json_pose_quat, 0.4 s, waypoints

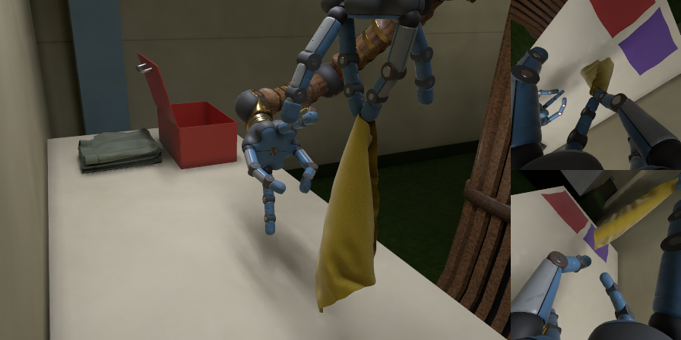R 575 -86 230, 12 94 -32, 99 -8 12, 30, tips 0 -25 179, 146 0 157, 0 25 179, -143 0 160. L 594 124 442, 0 0 -100, -6 100 0, 0, tips 0 11 183, 115 0 177, -2 -6 181, -116 0 177. Base. Camera 965 577 575, -39 -84 -38, -91 42 2
{"right": {"position": [0.575, -0.086, 0.230], "rotation": [0.356, -0.573, -0.576, -0.461], "gripper": 0.030, "thumb": [0.000, -0.025, 0.179], "index": [0.146, 0.000, 0.157], "middle": [0.000, 0.025, 0.179], "ring": [-0.143, 0.000, 0.160]}, "left": {"position": [0.594, 0.124, 0.442], "rotation": [0.000, 0.030, -1.000, 0.001], "gripper": 0.000, "thumb": [0.000, 0.011, 0.183], "index": [0.115, 0.000, 0.177], "middle": [-0.002, -0.006, 0.181], "ring": [-0.116, 0.000, 0.177]}, "base": [0.000, 0.000, 0.000]}

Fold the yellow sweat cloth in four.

{"right": {"position": [0.571, -0.075, 0.230], "rotation": [0.375, -0.581, -0.542, -0.478], "thumb": [0.000, -0.026, 0.179], "ring": [-0.147, 0.000, 0.156]}, "left": {"position": [0.601, 0.134, 0.445], "rotation": [-0.002, 0.030, -1.000, -0.001], "thumb": [0.000, -0.019, 0.164], "index": [0.116, 0.000, 0.176], "middle": [0.000, 0.029, 0.157], "ring": [-0.115, 0.000, 0.177]}}
